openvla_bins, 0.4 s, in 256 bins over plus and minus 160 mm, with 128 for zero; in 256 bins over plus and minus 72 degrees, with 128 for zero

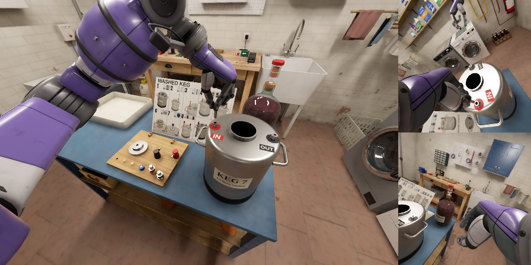R 405 3 190, -25 51 83, 21 -80 56, 20, tips 15 29 125, 24 64 125, 6 64 125, -10 40 66. L 43 -75 354, -2 66 75, -100 -4 0, 0, tips 15 -40 124, 23 -48 125, 6 -55 125, -10 -42 57. Base. Head 18 43. Camera 522, 0 -74 -68

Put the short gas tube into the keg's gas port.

128 128 128 128 128 128 53 128 128 128 128 128 128 128 128 128 128 128 128 131 134 132 128 128 128 0 128 128 128 128 128 128 128 128 128 128 128 128 128 128 128 128 128
